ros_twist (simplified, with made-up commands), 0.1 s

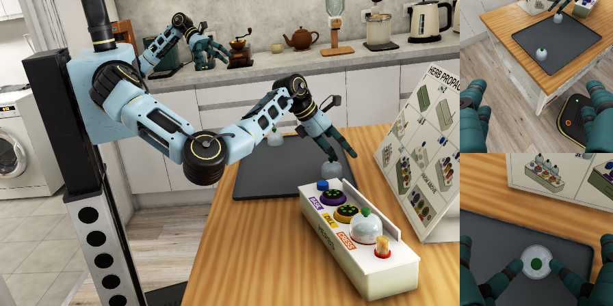R 600 -267 943, 51 -3 -86, -6 -100 0, 112, tips 19 -80 124, 19 79 125, -19 24 131, -19 -24 131. L 406 321 1139, 36 -66 -66, -86 -51 3, 112, tips 19 66 131, 19 -66 131, -19 -66 131, -19 66 131. Camera 160 -1163 1385, 15 91 -39, 96 -22 -15

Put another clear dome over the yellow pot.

right_twist: {linear: {x: 0.004, y: 0.004, z: -0.026}, angular: {x: 0.00, y: 0.00, z: 0.00}}
right_gripper: {position: 0.112}
right_thumb: {thumb_x: 0.000, thumb_y: 0.000, thumb_z: 0.000}
right_index: {index_x: 0.000, index_y: 0.000, index_z: 0.000}
right_middle: {middle_x: 0.000, middle_y: 0.000, middle_z: 0.000}
right_ring: {ring_x: 0.000, ring_y: 0.000, ring_z: 0.000}
left_twist: {linear: {x: 0.000, y: 0.000, z: 0.000}, angular: {x: 0.00, y: 0.00, z: 0.00}}
left_gripper: {position: 0.112}
left_thumb: {thumb_x: 0.000, thumb_y: 0.000, thumb_z: 0.000}
left_index: {index_x: 0.000, index_y: 0.000, index_z: 0.000}
left_middle: {middle_x: 0.000, middle_y: 0.000, middle_z: 0.000}
left_ring: {ring_x: 0.000, ring_y: 0.000, ring_z: 0.000}
